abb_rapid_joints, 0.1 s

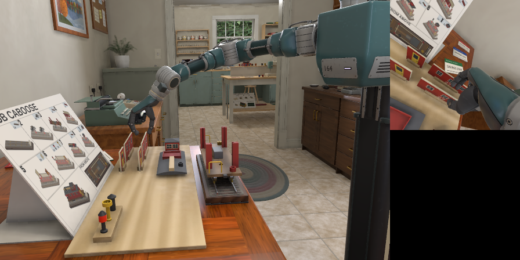R joints 82 61 -99 82 58 -46 51, 639 -384 101, 0 0 -100, 97 -23 0, 31, tips 15 24 124, 23 70 125, 6 70 126, -10 40 66, -22 39 59. Torso joints 672. Base. Camera 764 716 358, -28 -93 -23, -96 29 -3
MoveAbsJ [82.1,61.0,-98.8,82.5,58.2,-46.4,50.5], vmax, fine, tool0;
g_MoveTo 31.2;
Set_thumb [15.1,24.0,124.1];
Set_index [23.4,69.9,125.1];
Set_middle [5.9,70.5,125.7];
Set_ring [-9.9,40.4,66.1];
Set_little [-21.5,38.8,59.5];
Set_torso [672.2];
Set_base [0.0,0.0,0.0];

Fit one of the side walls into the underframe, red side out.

MoveAbsJ [81.8,60.8,-98.8,82.4,57.7,-46.2,51.0], vmax, fine, tool0;
g_MoveTo 31.3;
Set_thumb [14.6,24.0,123.9];
Set_index [23.4,70.0,125.2];
Set_middle [5.9,70.4,125.7];
Set_ring [-9.9,40.4,66.2];
Set_little [-21.1,39.3,59.1];
Set_base [0.1,0.0,0.0];
